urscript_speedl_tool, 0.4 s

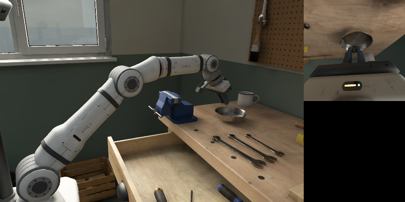R 339 308 1000, 49 82 29, -51 0 86, 15. Camera 574, 0 30 96, 100 0 0

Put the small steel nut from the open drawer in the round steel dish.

speedl(in_tool([-0.025, -0.003, 0.085, 0.00, 0.00, 0.00]), a=5)
rq_move(255)
